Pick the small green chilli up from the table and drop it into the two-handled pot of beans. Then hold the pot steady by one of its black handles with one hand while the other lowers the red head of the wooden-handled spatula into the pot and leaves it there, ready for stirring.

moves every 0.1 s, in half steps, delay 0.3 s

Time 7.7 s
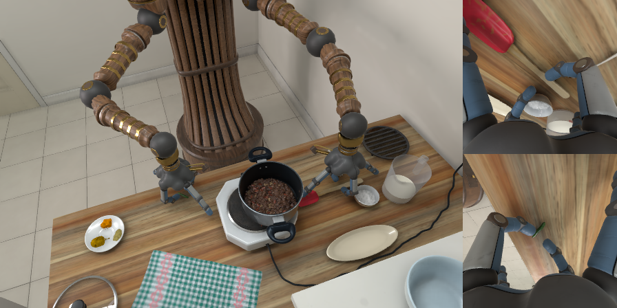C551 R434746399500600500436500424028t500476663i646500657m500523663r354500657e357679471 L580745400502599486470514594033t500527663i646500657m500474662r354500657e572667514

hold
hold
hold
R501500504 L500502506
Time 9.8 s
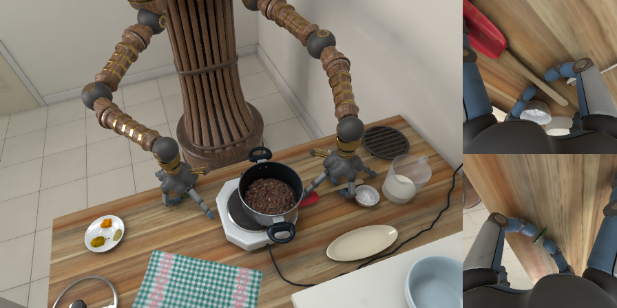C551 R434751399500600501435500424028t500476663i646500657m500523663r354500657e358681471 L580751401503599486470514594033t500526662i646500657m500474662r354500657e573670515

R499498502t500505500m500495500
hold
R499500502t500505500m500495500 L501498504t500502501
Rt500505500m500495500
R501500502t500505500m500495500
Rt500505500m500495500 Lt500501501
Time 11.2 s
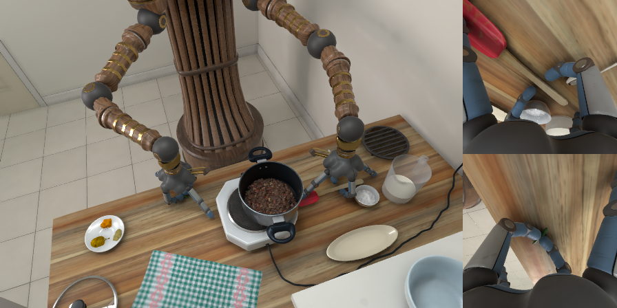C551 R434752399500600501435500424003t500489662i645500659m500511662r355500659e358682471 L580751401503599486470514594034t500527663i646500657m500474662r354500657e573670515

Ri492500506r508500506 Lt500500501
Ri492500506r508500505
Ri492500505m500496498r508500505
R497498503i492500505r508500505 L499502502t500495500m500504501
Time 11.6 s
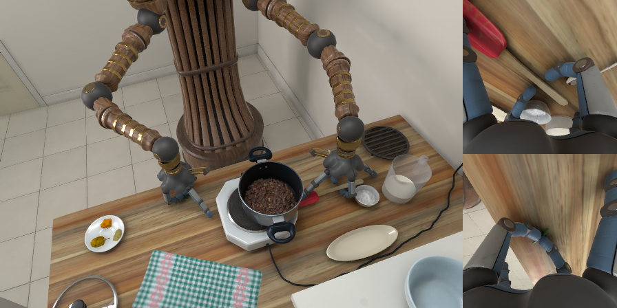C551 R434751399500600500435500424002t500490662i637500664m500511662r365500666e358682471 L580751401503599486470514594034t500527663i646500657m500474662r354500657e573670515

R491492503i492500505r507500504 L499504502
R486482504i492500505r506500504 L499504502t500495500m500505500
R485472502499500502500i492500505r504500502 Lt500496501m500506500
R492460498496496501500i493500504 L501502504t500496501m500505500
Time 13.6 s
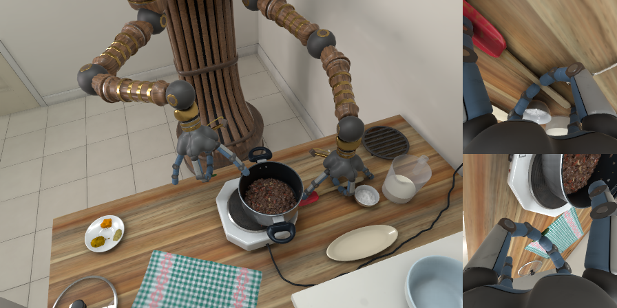C551 R474702386519590460495460408001t500490662i621500675m500511662r379500674e370659466 L581750401503599486470514594007t500513661i639499663m500487661r366500667e573670515

R599486498482474505500e568494489 L501496504t500495497i492501506m500510494r508501505
R598490500482476505500e572498490 L502486509r508501505
R596488499484476506500e575496493 L505472512498502499500i492501505m500510493r508501505
R588494493484476506500e570500496 L511460518t500494496i492500505r508500504
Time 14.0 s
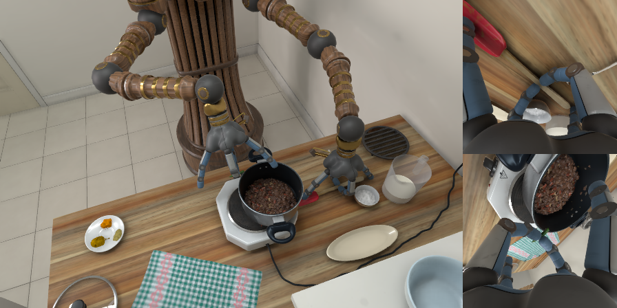C551 R494700385523586454513450414001t500490662i621500675m500511662r379500674e385656463 L581750401503599486470514594007t500513661i638499664m500487661r368499669e573670515

R575502485486478506500 L514448523496504499500t500493496i492500505r506500503
R557508475488482507500 L519440527492506498500t500494496i492500505m500510493r505500503
R540514470492486506500 L524436532492506498500i491500505r505500502
R522516473495490503500 L522442532492506498500i491500504
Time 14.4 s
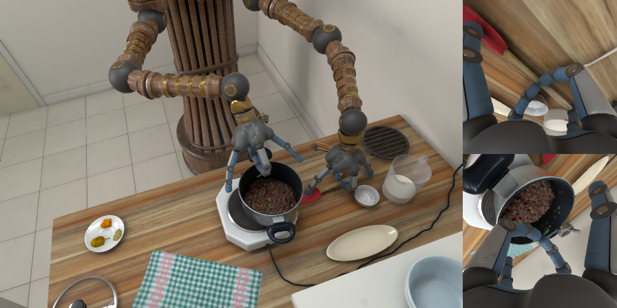C551 R516699382528581448532442425001t500490662i621500675m500511662r379500674e400654462 L584741404504599483473517595006t500512661i627500671m500487662r379500675e581665520

R510514480498494501500 L516456523494504498500i491500504r503500501e526478524
R500508485498498501500 L510472515498502499500m500510492r503500501
L502488507500502500500
hold
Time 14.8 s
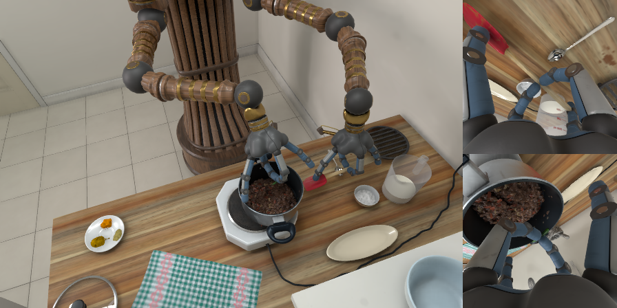C551 R521701377529581448539441429001t500490662i621500675m500511662r379500674e409656462 L588731409505597478476523594005t500512662i621499674m500488662r382500676e592658530

L498498501
hold
hold
hold
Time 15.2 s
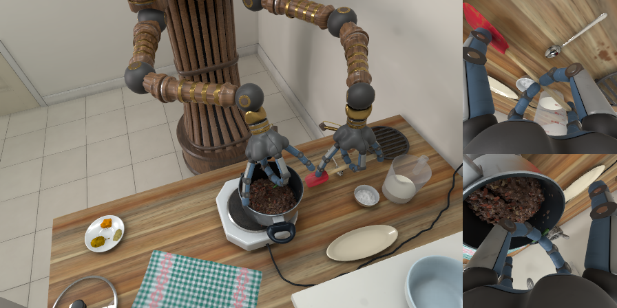C551 R521702376528580447539440430001t500490662i621500675m500511662r379500674e409657462 L589730410505597478477522595005t500512662i620499675m500488662r383500676e593657531

L496496501
R495498503
hold
Rt500502499m501495497
hold
Rm500497497 L501494504
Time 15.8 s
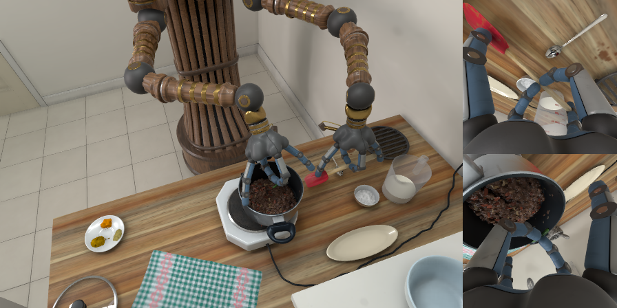C551 R521702376528580447539440430001t500490662i621500675m500511662r379500674e409657462 L588729410505597478477522595005t500512662i620499675m500488662r383500676e593657530

Rt500501499m500499499 L511472514495504496500
Rt500500499m499501500 L521448521491508495500
Rt500498500m500502500 L524432518490512493500
Rt500497500m500503500 L522430504488516490500e513472519
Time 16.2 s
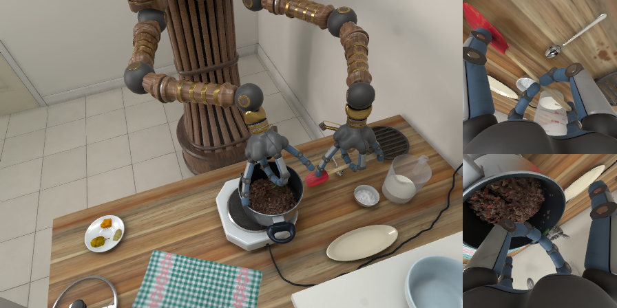C551 R521702376528580448539440430001t500490662i621500675m500511662r379500674e409657462 L590726411507597476480525595005t500512662i620499675m500488662r383500676e595656532

Rt500496500i505500498m500504500r495500498 L514434479487522488500e496474499
Rt500491500i514500491m500509500r486500492 L509442457487526486500e479484479
Rt500486501i518500488m500514501r484500490 L502448436486526483500e464490460
R497496503t500483501i516500488m500517501r485500489 L497452424487528481500e451496448
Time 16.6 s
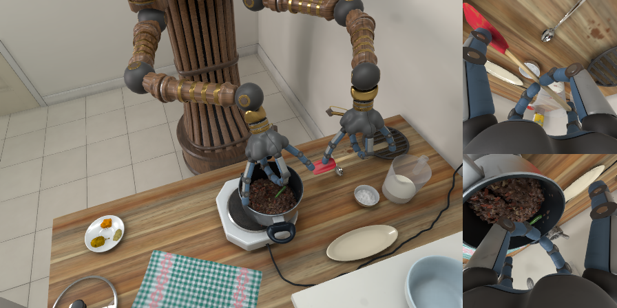C551 R521702376528580447539440430007t500487662i623500674m500513662r378500674e409657462 L595713411510594467493534594005t500512662i620499675m500488662r383499676e599649538

R497488518498500499500i511500491m500513501r488500491 L495452417487530481500e442502443
R496478534i506500494r492500493 L497456418487530481500e436504441
R495468553497500497500i504500496e475484501 L499462427487526481500e437508444
R493466565493500496500r499500499e465484500 L502468436488522484500e436510448
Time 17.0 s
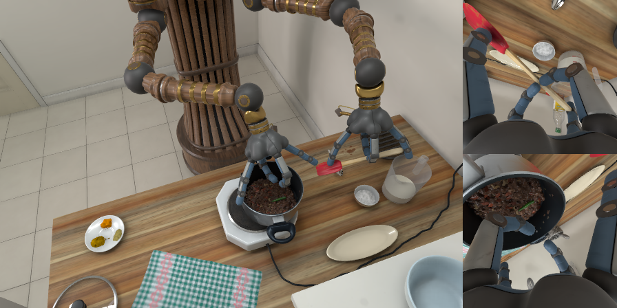C551 R521700378529580447539440430044t500468663i642500660m500531663r357500660e408656462 L596701391513589455521542588005t500512662i620499675m500488662r383499676e590647529

R488472576493500496500r497500497e458492500 L502476452491516489500e442506456
R481484580493500496500r497500497e452498500 L503484468494512492500e447508461
R469500583495498496500i501500500r495500496e445504503 L503490482496508493500
R461512584497498497500r497500497e441514503 L500494492
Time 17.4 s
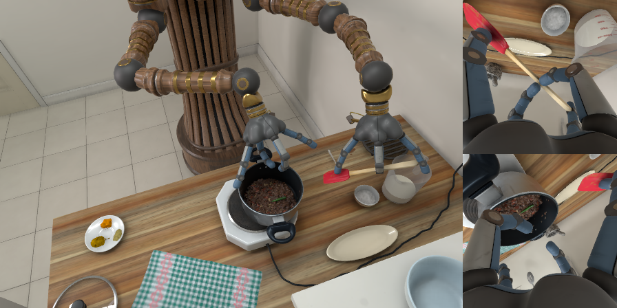C551 R519694393531576443537435434046t500467663i645500658m500533663r358500661e399652462 L597695378513584448539544581005t500512662i620499675m500488662r383499676e579647520

R457520583497500497500e444516504
R455524583r495500496e448518506
R455526583498500499500r495500496e450522506
R456526577498500499500e452522507
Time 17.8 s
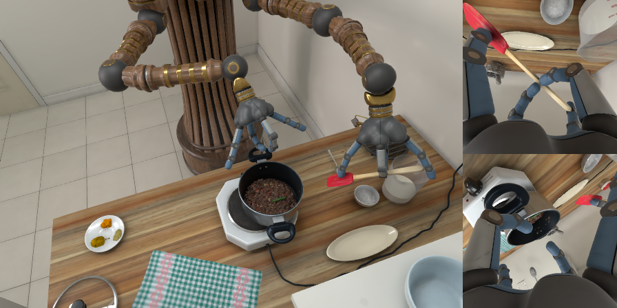C551 R512696409533573440535431437046t500467663i647500657m500533663r359500662e385653463 L597694376514583447542544579005t500512662i620499675m500488662r383499676e575647517

R465526563499500498500r497500497e465520506
R474522546e480518504
R486516527500500500500e487512502
R494512513e500510500
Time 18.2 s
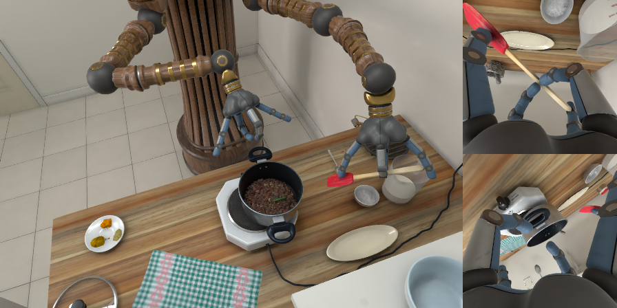C551 R503702425535571438534429438046t500467663i646500658m500533663r355500658e374657465 L597694376514583447542544579005t500512662i620499675m500488662r383499676e575647517

hold
R499500504
hold
hold
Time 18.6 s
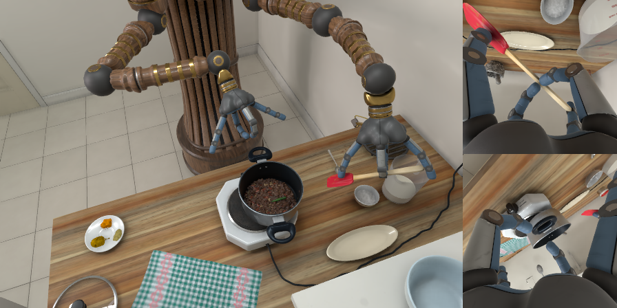C551 R501705428535570438534429438046t500467663i646500658m500533663r354500657e373658465 L597694376514583446542544579005t500512662i620499675m500488662r383499676e575647517

hold
hold
hold
R500498500 L498498506
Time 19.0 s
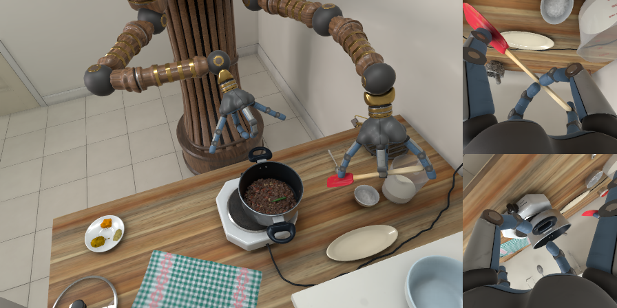C551 R501705428535571438534429438046t500467663i646500658m500533663r354500657e373659465 L597694376514583447542544579005t500512662i620499675m500488662r383499676e575647517

hold
hold
hold
hold
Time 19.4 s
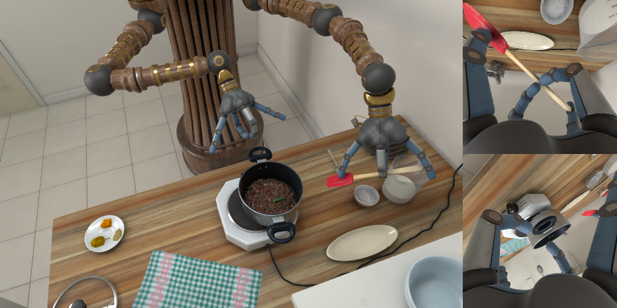C551 R501705428535571438534429438046t500467663i646500658m500533663r354500657e373659465 L598694376514583447542544579005t500512662i620499675m500488662r383499676e575647518

hold
hold
hold
hold
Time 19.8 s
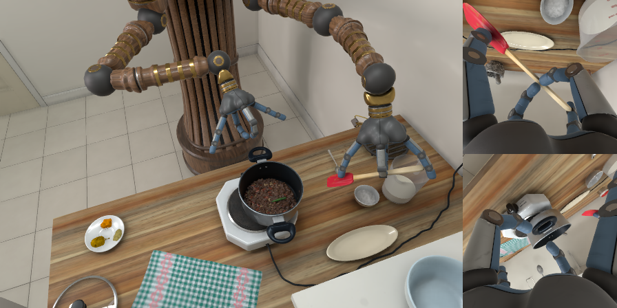C551 R501705428535571438534429438046t500467663i646500658m500533663r354500657e373659465 L597694376514583447542544579005t500512662i620499675m500488662r383499676e575647518

hold
hold
hold
hold
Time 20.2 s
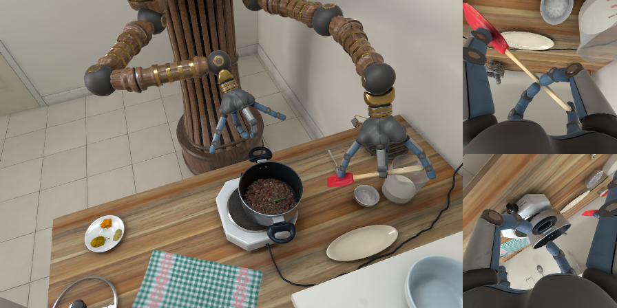C551 R501705428535571438534429438046t500467663i646500658m500533663r354500657e373659465 L597694376514583447542544579005t500512662i620499675m500488662r383499676e575647518

hold
hold
hold
hold
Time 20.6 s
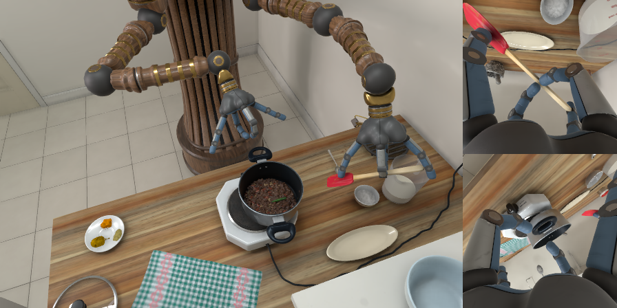C551 R501705428535571438534429438046t500467663i646500658m500533663r354500657e373659465 L597694376514583447542544579005t500512662i620499675m500488662r383499676e575647518

hold
hold
hold
hold
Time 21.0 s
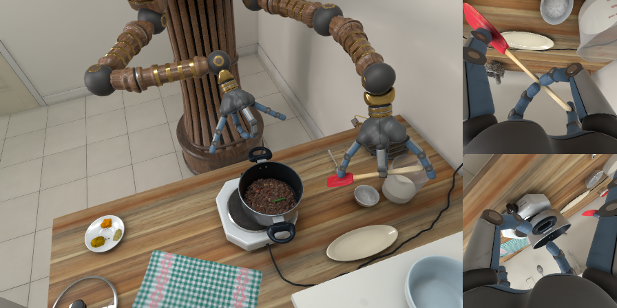C551 R501705428535571438534429438046t500467663i646500658m500533663r354500657e373659465 L597694376514583447542544579005t500512662i620499675m500488662r383499676e575647518

hold
hold
hold
hold
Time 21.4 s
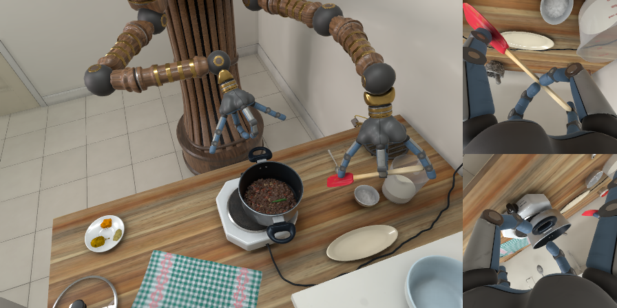C551 R501705428535571438534429438046t500467663i646500658m500533663r354500657e373659465 L597694376514583447542544579005t500512662i620499675m500488662r383499676e575647518

hold
hold
hold
hold
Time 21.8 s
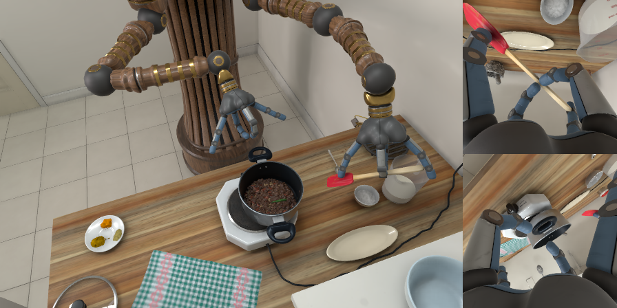C551 R501705428535571438534429438046t500467663i646500658m500533663r354500657e373659465 L597694376514583447542544579005t500512662i620499675m500488662r383499676e575647518

hold
R506510493t500501500m500497500
R511522484t500504500m500495500
R514528479m500495500
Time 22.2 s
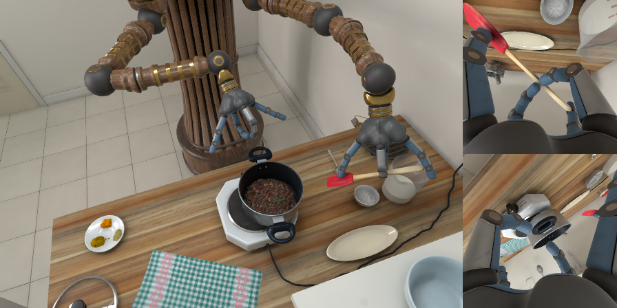C551 R501705428535571438534429438046t500467663i646500658m500533663r354500657e373659465 L597694376514583447542544579005t500512662i620499675m500488662r383499676e575647518

R515526477m500496500
R512524481t500502499m500498499e516512496
R509520484t500504498i498500502m500495497r503500503e513510498 L498496506
R505512489t500501500i499500500m500498499r500500501
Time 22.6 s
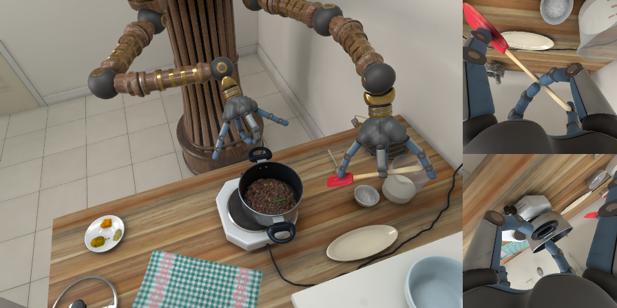C551 R504711424534571438534429438037t500471663i646500658m500528663r354500657e376663464 L597694376514583447542544579005t500512662i620499675m500488662r383499676e575647518

R504506495t500502499i498500501m500496498r503500503
R502502499t500500501i502500498m500502501r499500499
Ri503500497
Ri503500497m500503502r498500498
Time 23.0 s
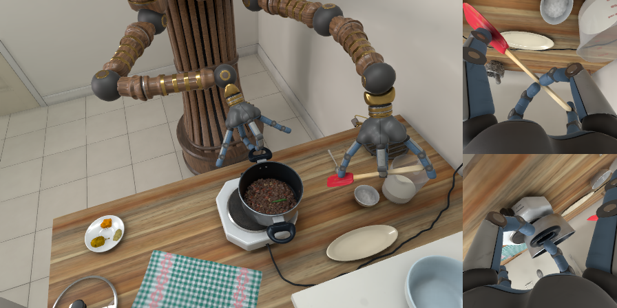C551 R506714420534571438534429438032t500473662i642500661m500524661r355500659e377664464 L598694376514583446542544579005t500512662i620499675m500488662r383499676e576647518

Ri503500497
Ri503500497r498500498
Ri506500494r497500497
Rt500503500m500497500r498500498 L495494503
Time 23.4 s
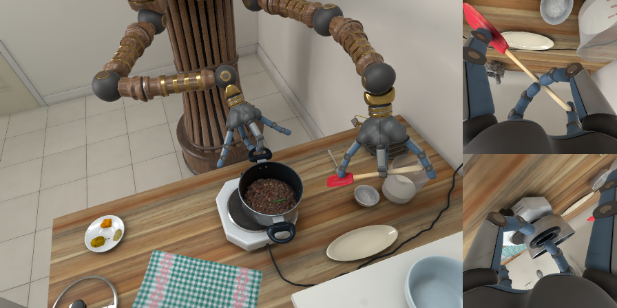C551 R506714420535571438534429438034t500473663i639500663m500527663r356500660e377664464 L598694376514583447542544579005t500512662i620499675m500488662r383499676e576647518

Rt500505500i507500494m500495500 L481484501
Rt500505500m500495500 L467472499
R497498503t500505500m500495500 L454460495
Rt500505500m500495500 L444454492
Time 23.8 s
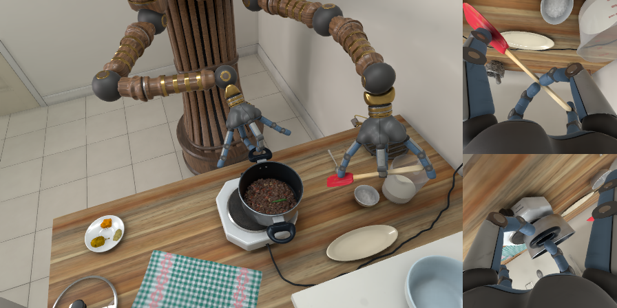C551 R506715420535571438534429438029t500476663i641500662m500525663r357500660e377664464 L596693376514583447542544579005t500512662i620499675m500488662r383499676e575646517

Rt500505500m500495500 L440454491
Rt500505500m500495500 L440454493
Rt500505500m500494500 L437462494
Rt500499500m500494500 L432472497
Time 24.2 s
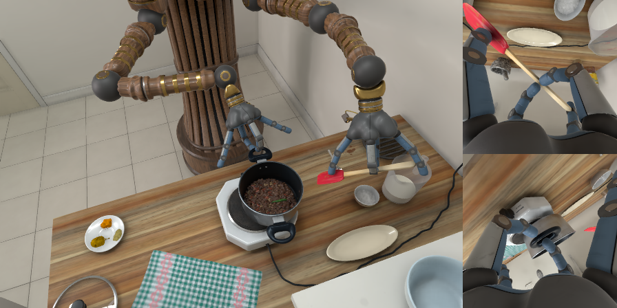C551 R506714420535571438534429438015t500483663i646500658m500518663r357500661e377664464 L583683373514583446542544579005t500512662i620499675m500488662r383499676e569642515

R500498500m500494499 L430482498e463488485
Rt500503498m500497497 L427492501
Rt500508496i497500503m500494494r501500500 L426498503502502501500
Rt500511494i493500506m500490491r504500504 L426502505
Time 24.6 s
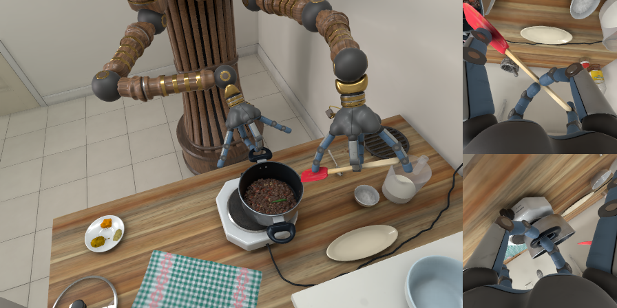C551 R506714420535571438534429438010t500483663i646500658m500513664r357500661e377664464 L568678371515583446542544579005t500512662i620499675m500488662r383499676e563638512

Rt500510494i491500508m500488491r507500505 L432504505
Ri492500506r507500505 L444502504
Ri491500506r508500506 L462500503
Ri494500504r508500505 L476500503
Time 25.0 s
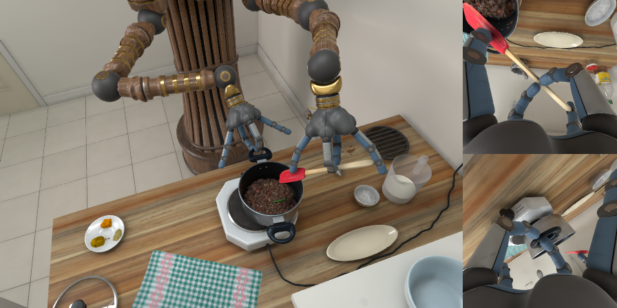C551 R506715420535571438534429438007t500486663i640500663m500513662r363500665e377664464 L554679371514584447543543580005t500512662i620499675m500488662r383499676e559637511

Ri498500501r507500504
L496498505
Rr505500503
Rr506500503
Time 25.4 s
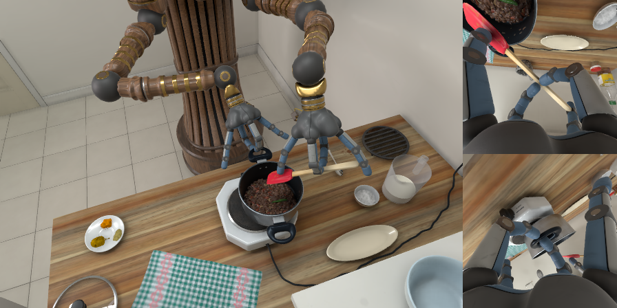C551 R506715420535571438534429438007t500487663i625500674m500513662r374500672e377665464 L548679371514584447542543580005t500512662i620499675m500488662r383499676e558637510

hold
hold
Rr504500502 L501498502
hold
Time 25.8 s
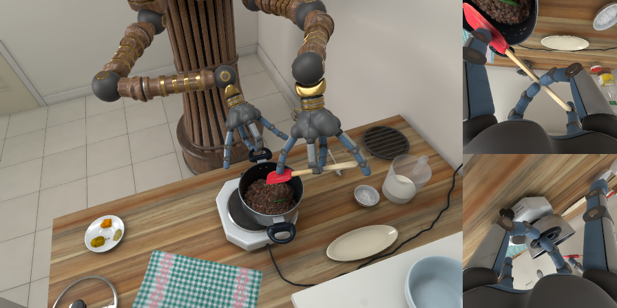C551 R506715420535571438534429438007t500487663i624500674m500513662r380500675e377665464 L548679371514584447543543580005t500512662i620499675m500488662r383499676e558637510

hold
L501498504
hold
hold
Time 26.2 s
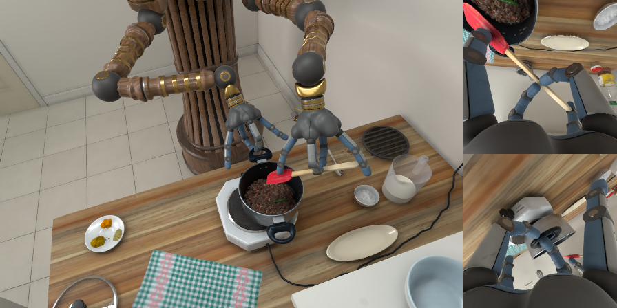C551 R506715420535571438534429438007t500487663i624500674m500513662r383500677e377665464 L548679371514584447543543580005t500512662i620499675m500488662r383499676e558637510

hold
hold
hold
L496514505e494504498
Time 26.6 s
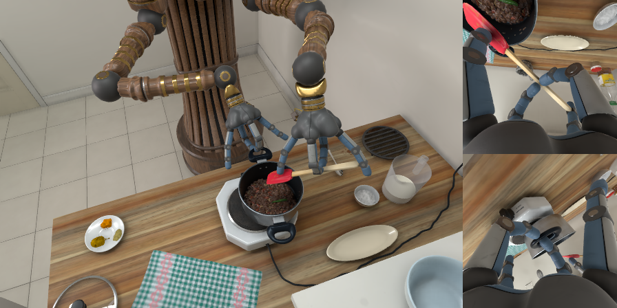C551 R506715420535571438534429438007t500487663i624500674m500513662r383500677e377665464 L549679371514584447543543580005t500512662i620499675m500488662r383499676e558638510

L494532505e499514498
L493546504498498499500
L490556505
L489560507
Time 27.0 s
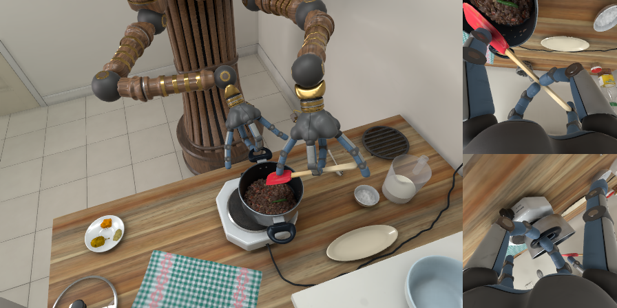C551 R506715420535571438534429438007t500487663i624500674m500513662r383500677e377664464 L548683371514584447543543579005t500512662i620499675m500488662r383499676e559638510

L492556506
L492550506499500502500
L494542505e497524495
L496534505
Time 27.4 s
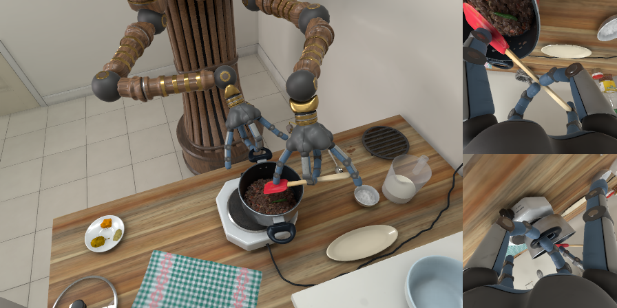C551 R506715420535571438534429438007t500487663i624500674m500513662r383500677e377664464 L546696371515583447542543580005t500512662i620499675m500488662r383499676e562644510

L499522504
L501514502
L501508502m500511491
hold
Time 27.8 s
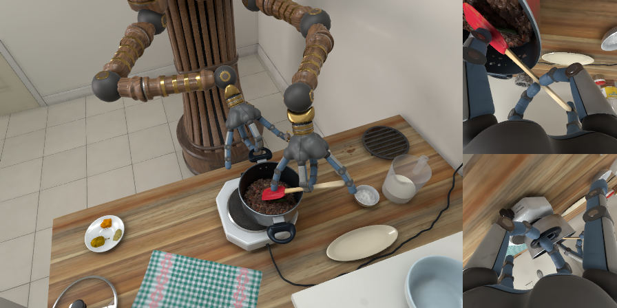C551 R506715420535571438534429438007t500487663i624500674m500513662r383500677e377665464 L545704371514583447542544580005t500512662i620499675m500488662r383499676e563648511

hold
hold
hold
hold
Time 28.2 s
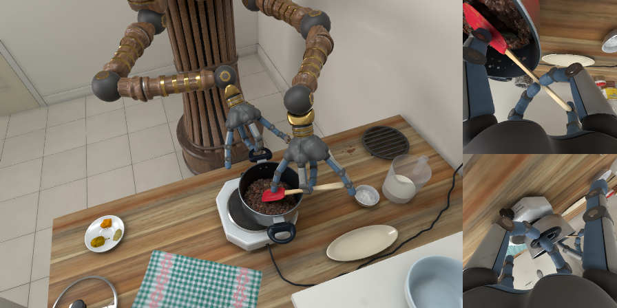C551 R506715420535571438534429438007t500487663i624500674m500513662r383500677e377665464 L545705371514583446542544580005t500512662i620499675m500488662r383499676e563649510

Lt500497498i497501502m500507495r501500501
Lt500499499i499500500m500501499r501500500
Lt500501500i500500499m500499500r501500500
Rt500509493m500489492r501500500 Lt500502500i500500499m500498500r501500500
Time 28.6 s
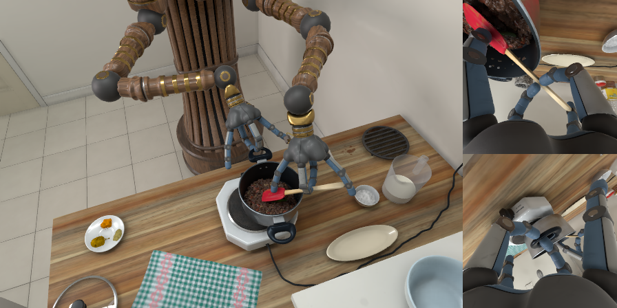C551 R506715420535571438534429438007t500487663i624500674m500513662r383500677e377665464 L545705371514583447541544580005t500512662i620499675m500488662r382499676e563649510

Lt500503500i500500501m500498500
Lt500503500i499500501m500497500
Lt500507500i508501497m500492500r490500495
Lt500512501i513501493m500487501r479501488
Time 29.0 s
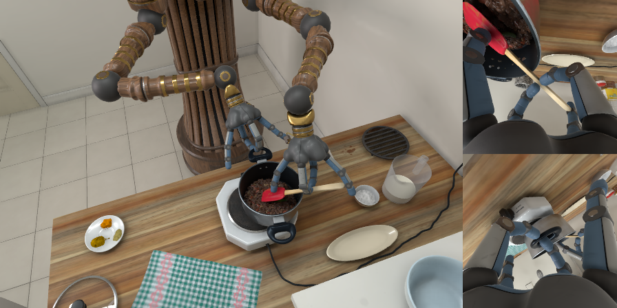C551 R506715420535571438534429438007t500487663i623500674m500513663r384500677e377665464 L545705371514583447542544580009t500515662i620499674m500486662r383499675e563649510

Lt500512501i517501489m500487501
Li516500488r487501491
Li512500491r490500493
Lr492500494
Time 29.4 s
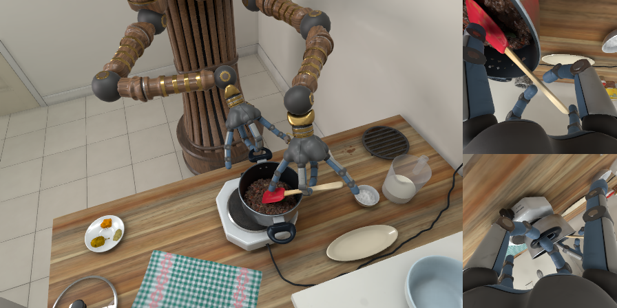C551 R506715420535571438534429438007t500487663i623500674m500513663r384500677e377665464 L545706371514583447542544580032t500526662i632500668m500474663r365500666e563649510

L500492506i504500497
L498478514
L495460524
L491446529
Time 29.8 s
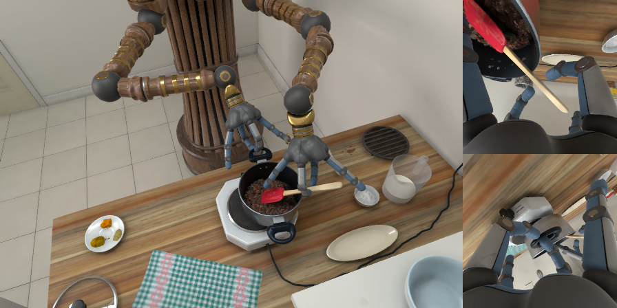C551 R506715420535571438534429438007t500487663i623500674m500513663r384500677e377665464 L545705372514583447542544580040t500529662i645500659m500470663r354500658e564648511

L490438533e509466511
L492432535e510458515
L493426539
L497426545
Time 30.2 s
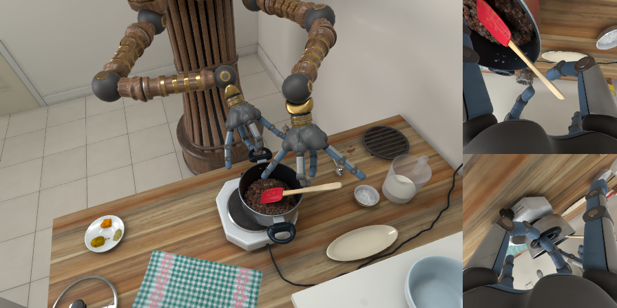C551 R506715420535571438534429438007t500487663i623500674m500513663r384500677e377664464 L543693378514583446542544579040t500529662i646500658m500470663r354500658e568642514

L504428549
L521436554e532466532
L534448556e539470539
L543464552e539482537
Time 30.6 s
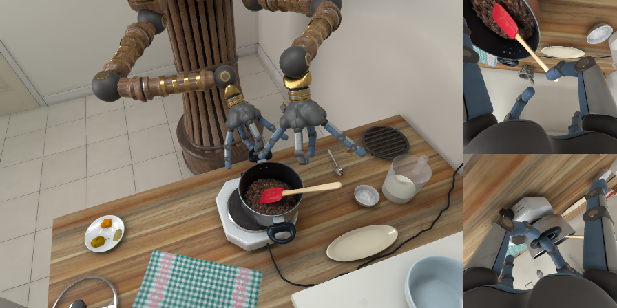C551 R506715420535571438534429438007t500487663i623500674m500513663r384500677e377665464 L543677388514583446542544579040t500529662i646500658m500470663r354500658e574632520

L543476544
L533484531
L520490518
hold
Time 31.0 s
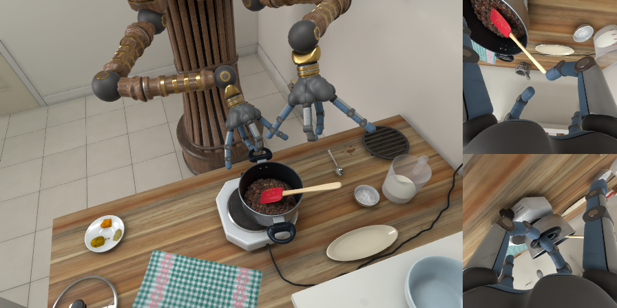C551 R506715420535571438534429438007t500487663i623500674m500513663r384500677e377665464 L551670397514583446542544579040t500529662i646500658m500470663r354500658e584626530

L501498504
hold
hold
hold
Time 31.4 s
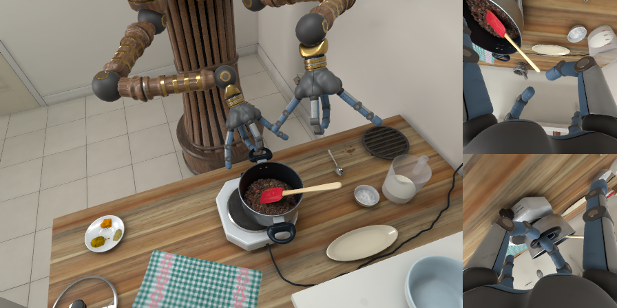C551 R506715420535571438534429438007t500487663i623500675m500513663r384500677e377665464 L554669399514583446542544579040t500529662i646500658m500470663r354500658e586626532

hold
Rt500505496i503500498m500494496
Rt500500501i501500500m500499500
Rt500499500m500501500
